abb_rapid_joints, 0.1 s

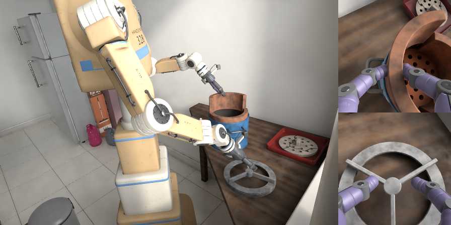R joints 18 23 -51 64 -3 -25 133, 465 -221 88, 62 18 -77, 27 -96 0, 43, tips 0 -30 146, 0 30 147. L joints 8 10 -19 100 -23 -65 144, 465 169 240, 57 -17 -80, 7 -96 26, 11, tips 0 15 145, 0 -13 146. Torso joints 685. Base. Camera 176 -908 682, -1 90 -43, 99 -5 -11
T_ROB_R: MoveAbsJ [17.6,22.8,-50.9,63.9,-2.9,-24.8,133.4], vmax, fine, tool0;
T_ROB_R: g_MoveTo 42.6;
T_ROB_R: Set_thumb [0.0,-29.6,145.7];
T_ROB_R: Set_index [0.0,29.6,146.9];
T_ROB_L: MoveAbsJ [8.0,10.1,-18.6,100.2,-22.6,-65.4,144.2], vmax, fine, tool0;
T_ROB_L: g_MoveTo 11.0;
T_ROB_L: Set_thumb [0.0,14.5,145.3];
T_ROB_L: Set_index [0.0,-13.1,145.9];
Set_torso [684.6];
Set_base [0.0,0.0,0.0];

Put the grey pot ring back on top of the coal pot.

T_ROB_R: MoveAbsJ [17.6,22.7,-50.9,63.8,-2.8,-24.7,133.4], vmax, fine, tool0;
T_ROB_R: g_MoveTo 42.8;
T_ROB_R: Set_thumb [0.0,-29.5,145.7];
T_ROB_R: Set_index [0.0,30.4,146.8];
T_ROB_L: MoveAbsJ [8.5,11.0,-21.4,99.4,-19.4,-65.5,143.7], vmax, fine, tool0;
T_ROB_L: g_MoveTo 0.0;
T_ROB_L: Set_thumb [0.0,-15.3,128.3];
T_ROB_L: Set_index [0.0,27.6,118.2];
